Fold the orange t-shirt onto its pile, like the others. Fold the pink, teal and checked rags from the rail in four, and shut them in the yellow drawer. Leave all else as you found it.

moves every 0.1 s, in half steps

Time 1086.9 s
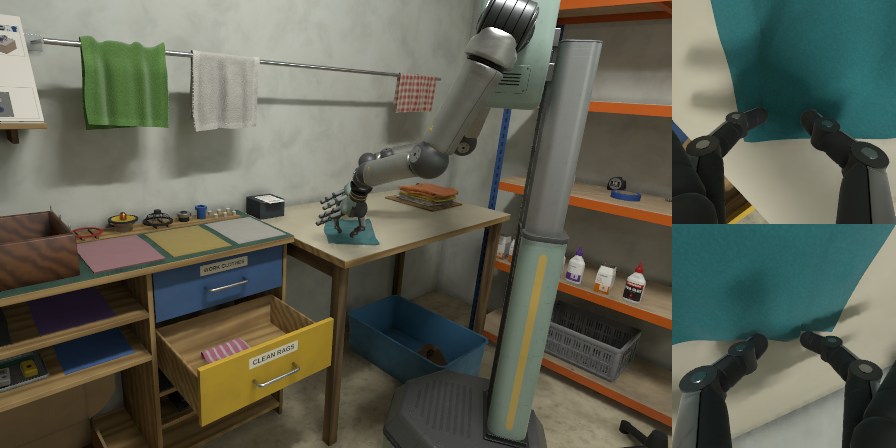C517 R519621692470593521408478468028t500476645i523602629m500522647r477603629e621540664 L518620632482592535597523488029t500524645i523397629m500478647r477398629e564539534

R499502496506500486500 L499502498497500484500
R498504494504500486500 L499504498497498484500
R496504495504500486500 L500504500500498485500
R499504496506500486500 L497504499500500485500
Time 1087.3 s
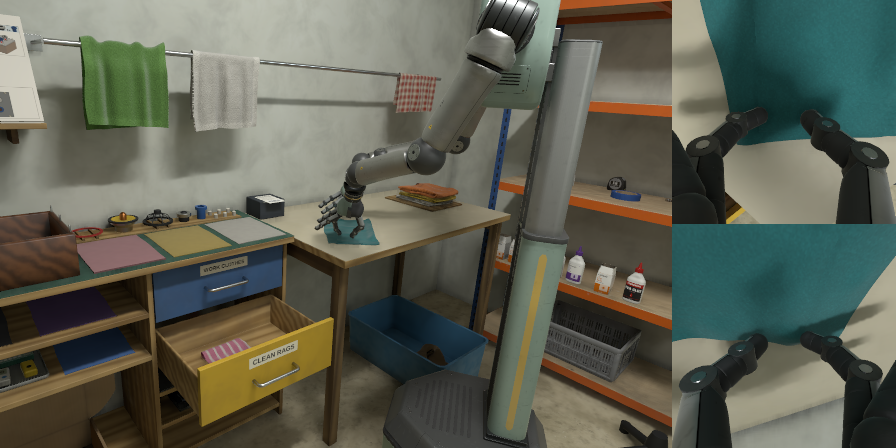C517 R519623691480595524406489467028t500476645i523602629m500522647r477603629e615539664 L518621632493594533599511489029t500524645i523397629m500478647r477398629e563538539

R499506496506500486500 L497504499500500485500
R499508496505500488500 L499508498498500486500
R499508496503500491500 L499510498499500490500
R499506496502500493500 L499508498500500492500
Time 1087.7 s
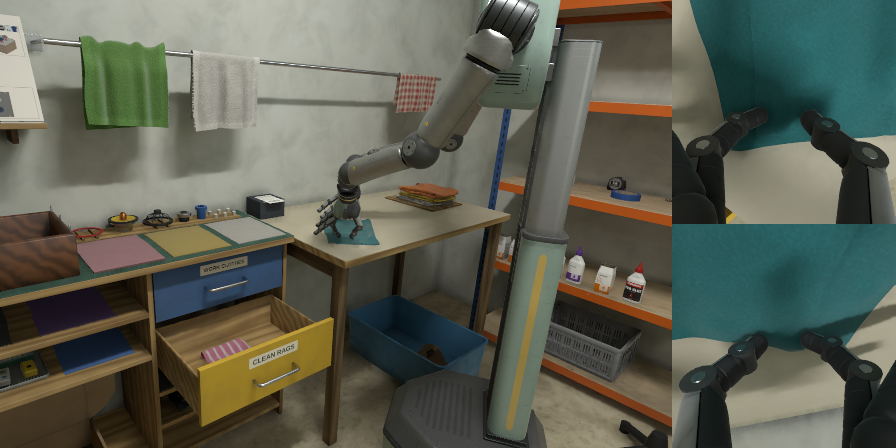C517 R518625691489596527406499467028t500476645i523602629m500522647r477603629e608537664 L517623632502595532599502489029t500524645i523397629m500478647r477398629e561535545

R499506498503500495500 L501506497
L499500498499500498500
L501500496
hold
